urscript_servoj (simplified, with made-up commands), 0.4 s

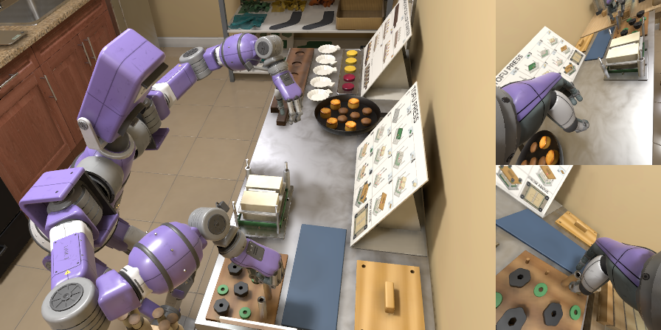R joints 137 61 -99 120 -115 72 -116, 532 -205 84, 0 0 -100, 100 0 0, 17, tips 15 25 125, 15 69 126, 6 43 74, -10 40 66. L joints 129 81 -78 96 111 -75 -29, 494 363 151, 1 -1 -100, -70 71 -1, 42, tips 15 -18 125, 23 -76 125, 6 -75 126, -10 -40 66. Torso joints 336. Base. Camera 705 -759 936, -24 72 -65, 97 23 -10
right: servoj([2.3849, 1.0625, -1.7242, 2.1012, -2.0110, 1.2539, -2.0170])
right: rq_move(211)
right: set_thumb([0.015, 0.025, 0.125])
right: set_index([0.015, 0.069, 0.126])
right: set_middle([0.006, 0.043, 0.074])
right: set_ring([-0.010, 0.040, 0.066])
left: servoj([2.2548, 1.4108, -1.3662, 1.6782, 1.9390, -1.3075, -0.5035])
left: rq_move(142)
left: set_thumb([0.015, -0.018, 0.125])
left: set_index([0.023, -0.076, 0.125])
left: set_middle([0.006, -0.075, 0.126])
left: set_ring([-0.010, -0.040, 0.066])
set_torso([0.336])
set_base([0.000, 0.000, 0.0000])

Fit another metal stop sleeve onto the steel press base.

right: servoj([2.3770, 1.0633, -1.7267, 2.1025, -2.0206, 1.2483, -2.0122])
right: rq_move(246)
right: set_thumb([0.015, 0.033, 0.125])
right: set_index([0.016, 0.058, 0.126])
left: set_index([0.023, -0.075, 0.125])
left: set_ring([-0.010, -0.040, 0.065])
